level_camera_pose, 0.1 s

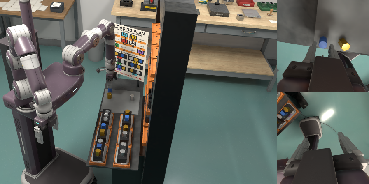R -349 1038 1001, 0 100 1, -47 1 -88, 94. L -116 1342 1833, 0 100 1, -5 1 -100, 40. Base. Camera 1399, 4 60 80, 100 -7 0
R413760500500600501453501412094 L471835708500600501495501400040 B500500500

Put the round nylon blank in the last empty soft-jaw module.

L471841708
